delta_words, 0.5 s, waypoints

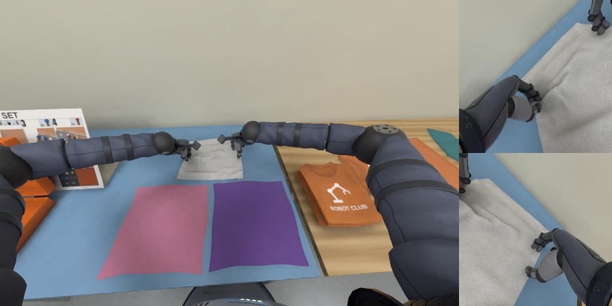R 34 509 502, -1 100 1, -25 -1 97, 41, tips 15 19 124, 24 75 125, 7 75 125, -10 40 66, -22 39 59. L -195 518 469, 0 100 3, -3 3 -100, 0, tips 16 -42 122, 23 -56 124, 6 -57 124, -10 -42 56, -22 -42 51. Base. Head -3 46. Camera 532, 0 72 70, 100 0 0

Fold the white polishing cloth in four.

R down 9 away 1 open 2t500500500i500501500m500501500r500500500l500500500 L down 2 tipaway 0t501492497i499504499m499504499r499499500l500500500 B500500500
